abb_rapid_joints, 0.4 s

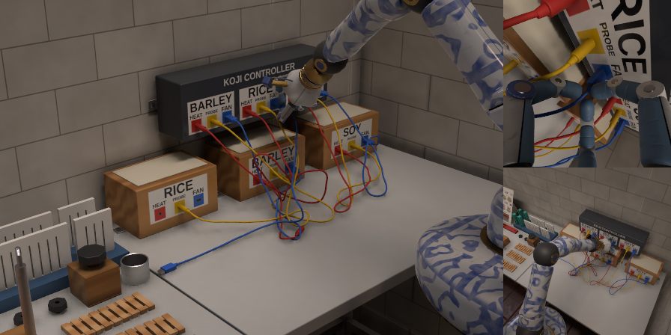R joints -13 36 -19 96 -11 1 72, 736 -49 1001, 74 -17 -65, 29 -79 53, 13, tips 0 -15 132, 12 7 132, -13 7 132. Torso joints 535. Base. Camera -500 1107 1548, 70 -60 -38, -65 -76 -1
MoveAbsJ [-13.2,36.3,-19.3,96.2,-11.2,1.0,71.6], vmax, fine, tool0;
g_MoveTo 13.2;
Set_thumb [0.0,-15.5,132.4];
Set_index [11.8,7.3,132.2];
Set_middle [-12.6,7.2,132.3];
Set_torso [535.4];
Set_base [0.0,0.0,0.0];

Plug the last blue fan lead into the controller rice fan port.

MoveAbsJ [-13.4,36.2,-19.5,96.4,-11.1,0.9,71.7], vmax, fine, tool0;
g_MoveTo 15.0;
Set_thumb [0.0,-17.5,132.9];
Set_index [12.4,7.6,132.5];
Set_middle [-12.7,6.9,132.8];
Set_base [0.2,0.0,0.0];
